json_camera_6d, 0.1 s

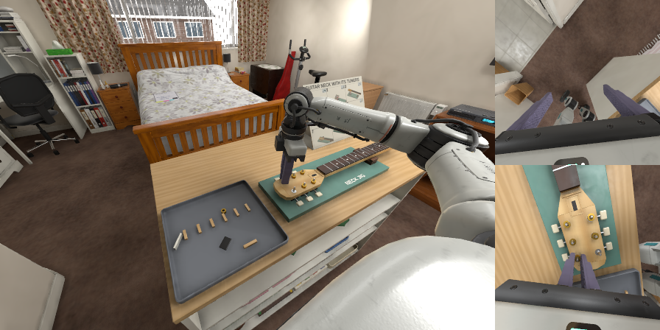R 127 45 591, 0 78 62, 7 62 -78, 14. L -470 176 204, 0 79 62, 17 -61 77, 128. Base. Camera 466, 0 -78 -62
{"right": {"position": [0.127, 0.045, 0.591], "rotation": [0.998, -0.040, 0.053, 0.066, 0.622, -0.780], "gripper": 0.014}, "left": {"position": [-0.470, 0.176, 0.204], "rotation": [-0.985, -0.103, 0.136, 0.171, -0.609, 0.774], "gripper": 0.128}, "base": [0.000, 0.000, 0.000]}

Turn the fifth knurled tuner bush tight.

{"right": {"position": [0.127, 0.046, 0.592], "rotation": [0.986, 0.107, -0.132, -0.170, 0.614, -0.771], "gripper": 0.030}, "left": {"position": [-0.470, 0.176, 0.205], "rotation": [-0.985, -0.103, 0.136, 0.171, -0.609, 0.774], "gripper": 0.128}, "base": [0.000, 0.000, 0.000]}
